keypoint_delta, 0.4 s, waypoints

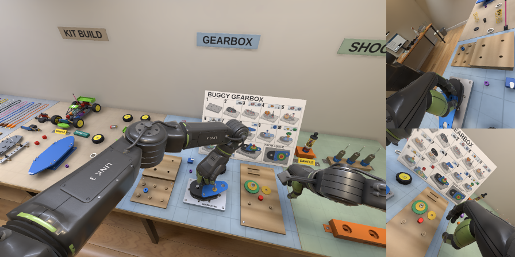R 315 513 291, 0 100 -1, 21 1 98, 30, tips 15 25 124, 24 69 126, 6 69 125, -10 40 66, -21 39 59. L 48 560 360, 2 100 1, 80 -2 59, 8, tips 15 -35 124, 24 -57 125, 6 -59 125, -10 -42 59, -21 -41 54. Base. Camera 627, 0 65 76, 100 0 0

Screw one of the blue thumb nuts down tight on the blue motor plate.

R499500500500500496502500505t500500500i500500500m500500500r500500500l500500500 L499501500496501476503501520t501490497i499504499m500504498r500499498l500499497 B500500500
